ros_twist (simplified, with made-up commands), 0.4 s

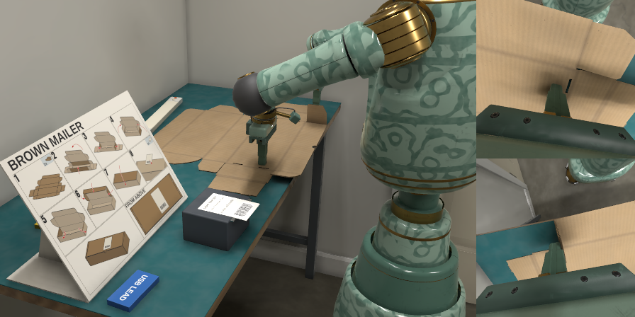R 406 -364 58, 1 0 -100, -14 99 0, 0. L 427 4 15, 0 -1 -100, -14 99 -1, 0. Base. Camera -148 1273 688, 41 -80 -43, -89 -46 1

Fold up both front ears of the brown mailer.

right_twist: {linear: {x: -0.031, y: 0.081, z: 0.000}, angular: {x: 0.01, y: 0.01, z: -0.06}}
right_gripper: {position: 0.000}
left_twist: {linear: {x: -0.012, y: 0.079, z: 0.000}, angular: {x: 0.01, y: 0.01, z: -0.05}}
left_gripper: {position: 0.000}
cmd_vel: {linear: {x: 0.000, y: 0.000}, angular: {z: 0.000}}
